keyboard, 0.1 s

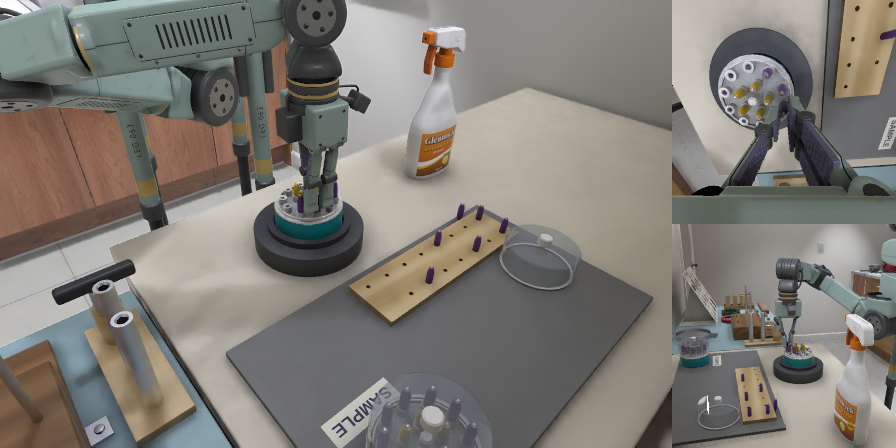R -23 340 526, 0 100 0, 57 0 -82, 9. Base. Camera 456, 1 60 80, 100 -2 0

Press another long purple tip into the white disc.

> r2 x8
